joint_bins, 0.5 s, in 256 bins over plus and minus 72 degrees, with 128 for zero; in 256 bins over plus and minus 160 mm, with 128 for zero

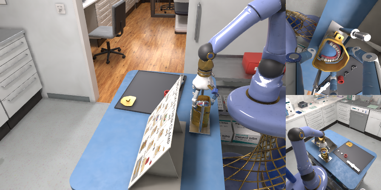R joints -62 13 -36 122 10 48 19, 376 176 133, 0 0 -100, 100 1 0, 77, tips 0 -50 146, 39 22 146, -38 22 146. Torso joints 570. Base. Camera 438 1065 779, 19 -80 -57, -98 -21 -4

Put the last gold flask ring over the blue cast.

129 130 129 130 130 125 126 110 128 128 128 128 128 128 128 128 128 128 128 128 128
